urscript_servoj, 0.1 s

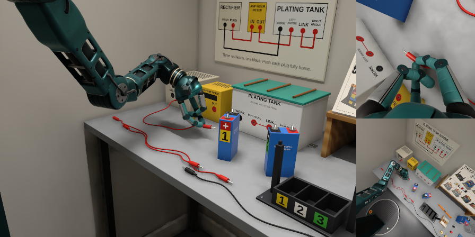R joints -19 30 71 -69 -97 -100, 568 -15 54, 13 -45 -88, -24 85 -47, 14, tips 0 29 105, 8 4 150, -7 4 149. Torso joints 627. Base. Camera -183 -644 437, 67 66 -35, 70 -71 0
servoj([-0.3272, 0.5299, 1.2465, -1.2031, -1.6937, -1.7410])
rq_move(230)
set_thumb([0.000, 0.029, 0.105])
set_index([0.008, 0.004, 0.150])
set_middle([-0.007, 0.004, 0.149])
set_torso([0.627])
set_base([0.000, 0.000, 0.0000])

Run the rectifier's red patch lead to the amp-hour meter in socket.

servoj([-0.3270, 0.5341, 1.2461, -1.2055, -1.6964, -1.7468])
rq_move(255)
set_index([0.001, 0.000, 0.145])
set_middle([0.000, 0.001, 0.145])
